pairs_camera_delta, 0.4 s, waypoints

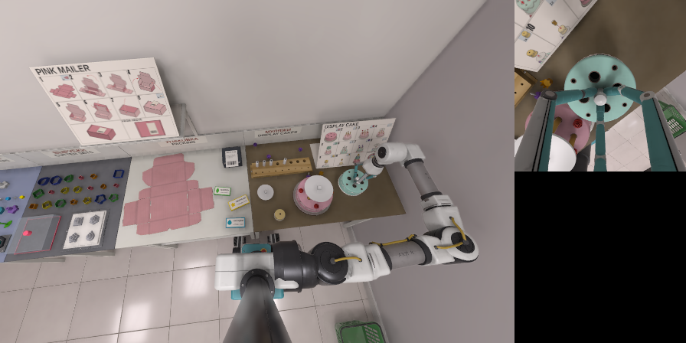R 538 43 1023, 1 41 91, 37 84 -39, 12, tips 0 -12 198, 10 7 199, -12 7 199. Base. Camera 1113, -1 -42 -91

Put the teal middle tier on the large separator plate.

position x=-79 y=-19 z=-85 rotation rx=-0.4 ry=+6.5 rz=+14.1 grip=-12 thumb thumb_x=+0 thumb_y=+13 thumb_z=-5 index index_x=-18 index_y=-11 index_z=-8 middle middle_x=+18 middle_y=-11 middle_z=-8
